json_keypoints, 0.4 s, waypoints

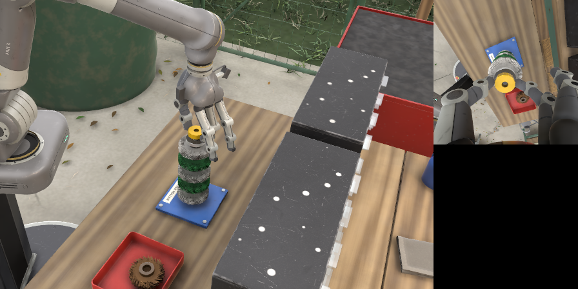R 552 -30 265, 0 0 -100, 68 -73 0, 41, tips 0 -36 175, 30 98 174, 0 28 176, -30 98 174. Camera 562 -985 1012, 4 77 -64, 100 1 7
{"arm": {"points": [551.7, -30.7, 384.9, 531.5, -8.2, 264.9, 572.6, -52.7, 264.9], "thumb": [0.0, -35.6, 175.1], "index": [30.3, 97.7, 174.1], "middle": [0.0, 28.3, 176.1], "ring": [-30.3, 98.3, 174.4]}}

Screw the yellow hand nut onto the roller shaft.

{"arm": {"points": [552.5, -29.6, 384.8, 523.4, -28.0, 264.8, 581.8, -30.4, 264.8], "thumb": [0.0, -35.1, 175.0], "index": [30.3, 98.1, 173.9], "middle": [0.0, 26.5, 176.3], "ring": [-30.3, 98.6, 174.2]}}
